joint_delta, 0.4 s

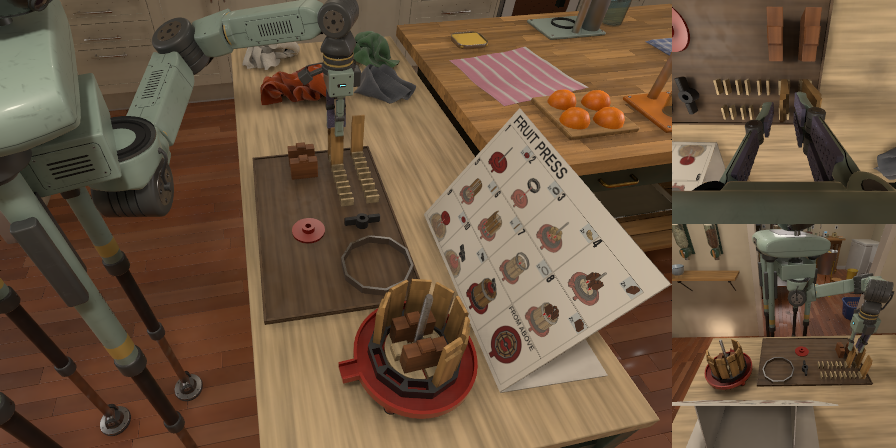R joints -66 105 72 103 71 103 153, 678 98 139, 0 0 -100, 25 97 0, 26. Torso joints 619. Base. Camera 301 -699 702, 30 64 -71, 91 -42 0

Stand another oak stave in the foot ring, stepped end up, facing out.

R495480519521521481494500 B500500500
